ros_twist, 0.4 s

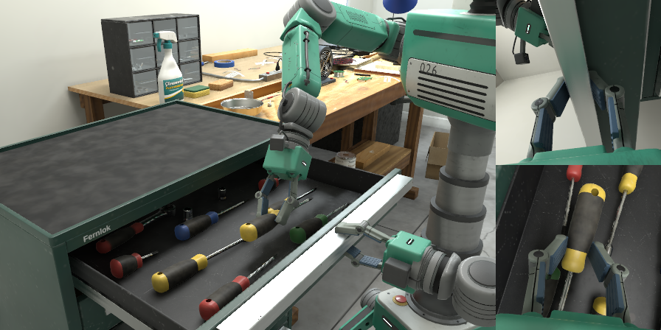R 645 123 62, 50 42 -76, 51 -85 -13, 29. L 573 243 67, 47 -88 3, 1 -2 -100, 19. Base. Camera 974 762 465, -37 -84 -39, -91 41 -1

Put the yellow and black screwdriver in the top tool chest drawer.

right_twist: {linear: {x: 0.011, y: 0.010, z: -0.090}, angular: {x: -0.02, y: -0.01, z: 0.03}}
right_gripper: {position: 0.000}
left_twist: {linear: {x: 0.000, y: 0.000, z: 0.000}, angular: {x: 0.00, y: 0.00, z: 0.00}}
left_gripper: {position: 0.000}
cmd_vel: {linear: {x: 0.000, y: 0.000}, angular: {z: 0.000}}
